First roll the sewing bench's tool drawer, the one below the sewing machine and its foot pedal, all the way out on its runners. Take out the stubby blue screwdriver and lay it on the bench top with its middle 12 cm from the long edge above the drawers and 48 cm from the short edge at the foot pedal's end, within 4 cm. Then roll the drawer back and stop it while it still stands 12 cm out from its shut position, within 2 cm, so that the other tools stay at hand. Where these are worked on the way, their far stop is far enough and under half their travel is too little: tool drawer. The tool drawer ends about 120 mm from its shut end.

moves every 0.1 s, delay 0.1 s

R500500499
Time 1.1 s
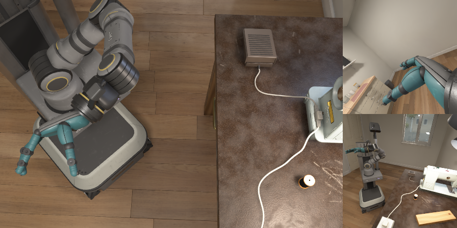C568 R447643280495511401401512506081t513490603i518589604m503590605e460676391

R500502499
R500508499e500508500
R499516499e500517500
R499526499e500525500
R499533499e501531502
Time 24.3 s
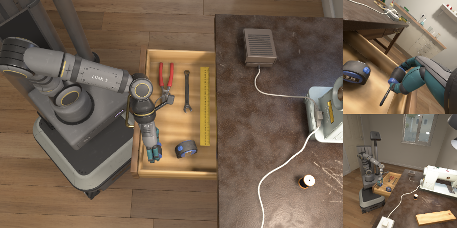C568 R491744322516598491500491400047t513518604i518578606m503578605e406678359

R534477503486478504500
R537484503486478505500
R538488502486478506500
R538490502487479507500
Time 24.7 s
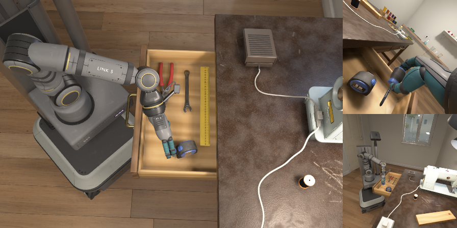C568 R501737323515597480524477406047t513518604i518578606m503578605e409677361

R538491503487479507500
R538491503487479507500
R539491503487478508500
R539491502487478509500
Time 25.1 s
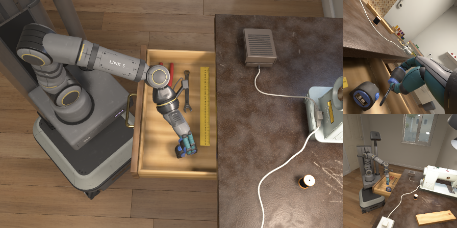C568 R513734324513594470546467417047t513518604i518578606m503578605e417677368

R539491502487479509500
R538491502487480510500
R538490502487480510500
R538490502488480511500t500512498
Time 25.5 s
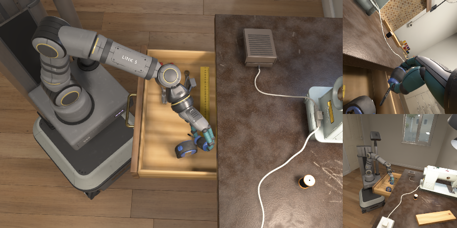C568 R525731324511591460566463435047t513518604i518578606m503578605e425678374

R539491502488480512500
R538491502488480512500
R539491502488480513500
R538491502488481513500
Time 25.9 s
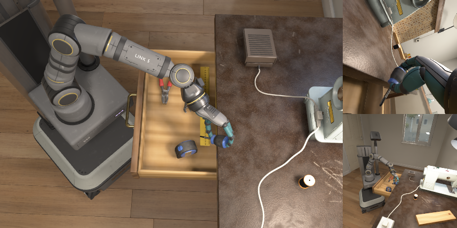C568 R537728325509586450583465455047t513518604i518577606m503577605e434681378

R539491502488481514500
R539493502488482514500
R539495502488482515500
R541500501488482516500
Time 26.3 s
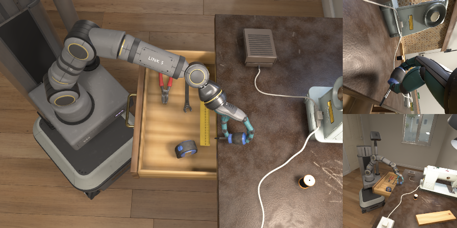C568 R549726325507580441594475477047t513518604i518577606m503577605e443685377

R542505501489483516500
R540512500491485514500
R536518500492488512500
R528520499494491509500
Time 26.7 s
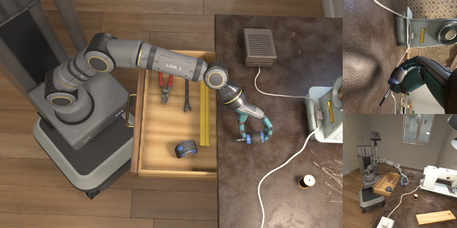C568 R562727326505574433599489496047t513518604i518577606m503577605e455693373

R522519499496494506500
R514515499498496503500
R509510499499497502500
hold
